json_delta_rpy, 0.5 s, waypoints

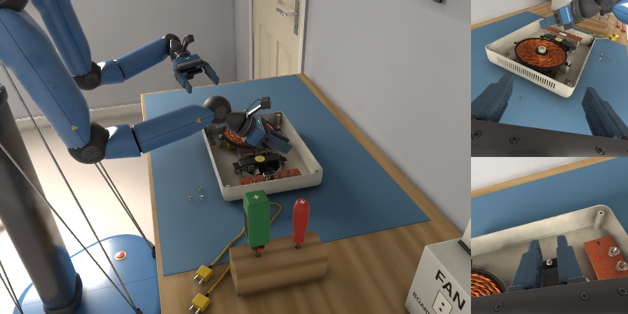R 654 -168 82, 81 -8 -57, -10 -99 0, 23. L 486 179 139, 34 -87 -35, -93 -36 0, 94. Base. Camera 322 -1040 690, 18 80 -57, 97 -24 -3

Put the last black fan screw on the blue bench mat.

{"right": {"position": {"x": 0.0, "y": 7.5, "z": -27.7}, "rotation": {"roll": -0.4, "pitch": -0.3, "yaw": 0.0}}, "left": {"position": {"x": 0.1, "y": 0.0, "z": 0.2}}}
